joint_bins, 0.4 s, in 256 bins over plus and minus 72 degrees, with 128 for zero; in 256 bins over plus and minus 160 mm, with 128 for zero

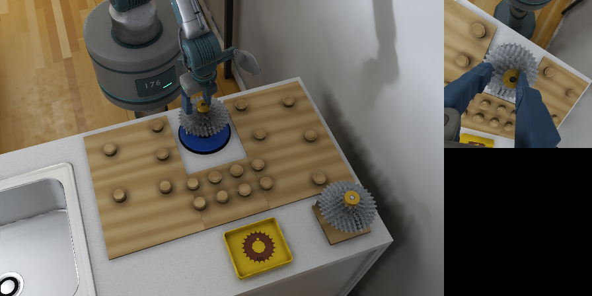R joints -3 19 119 7 52 -4, 441 48 153, -17 9 -98, -4 99 10, 48. Torso joints 261. Base. Camera 1186 -298 1160, -48 26 -84, 47 88 0

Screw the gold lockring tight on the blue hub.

133 128 128 127 128 124 136 128 128 128 128
